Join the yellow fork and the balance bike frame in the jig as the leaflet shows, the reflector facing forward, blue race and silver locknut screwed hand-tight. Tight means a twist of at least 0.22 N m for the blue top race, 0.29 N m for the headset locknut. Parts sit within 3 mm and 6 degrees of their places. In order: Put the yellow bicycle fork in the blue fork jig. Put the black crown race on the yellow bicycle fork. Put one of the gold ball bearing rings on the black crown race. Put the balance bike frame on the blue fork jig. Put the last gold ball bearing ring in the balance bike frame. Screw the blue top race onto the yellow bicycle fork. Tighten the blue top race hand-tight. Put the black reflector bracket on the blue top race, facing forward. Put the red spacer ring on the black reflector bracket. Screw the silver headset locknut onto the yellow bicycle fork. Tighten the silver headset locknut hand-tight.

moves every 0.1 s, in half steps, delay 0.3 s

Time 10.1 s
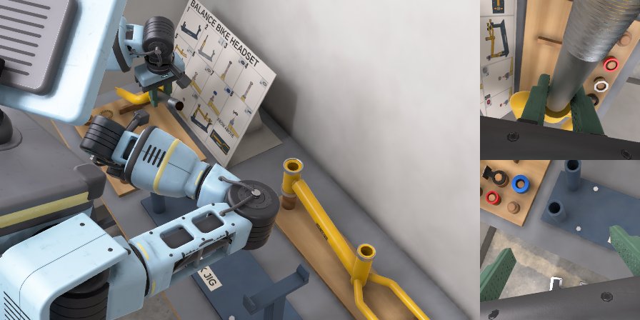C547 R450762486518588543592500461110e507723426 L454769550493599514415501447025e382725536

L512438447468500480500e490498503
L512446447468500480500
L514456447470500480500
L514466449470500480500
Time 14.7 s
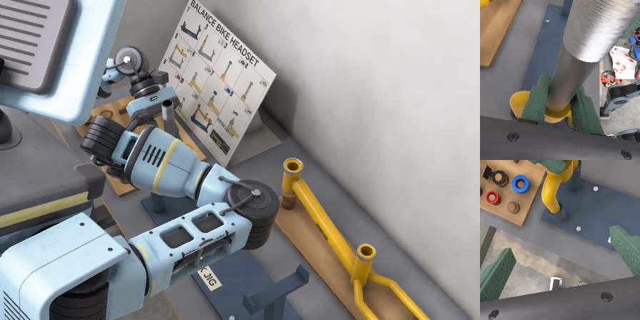C547 R450762486518588543592500461110e507723426 L466767507544557431416499446025e367750529

hold
L500500500502500500526
hold
hold
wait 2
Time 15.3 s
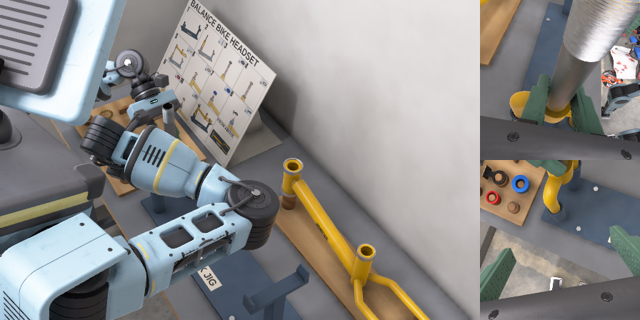C547 R450762485518588543592500461110e507723426 L466768507544557431416500446030e367750529

hold
hold
R527498492500516506495 L475486536500500502500
R557498484499530512491 L451476572500498502500
R567498481499534514500 L446482576502490506500
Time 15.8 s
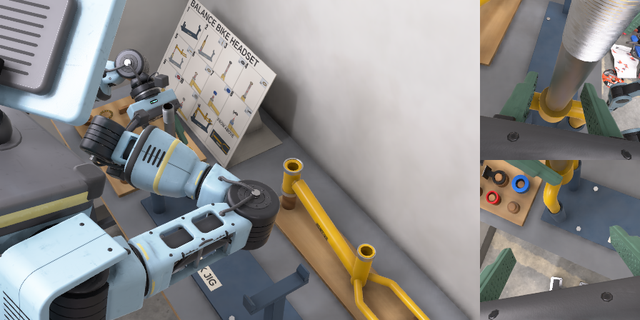C547 R450762485518588543592500461110e507723426 L466768507544558431416500446051e367750529

R565498481499534512495 L446496562505480512500
R565496481499534512500 L448504554507474516500
R567496481499534512495 L448512550507470516500
R567498481499536510500 L447514548505468516500
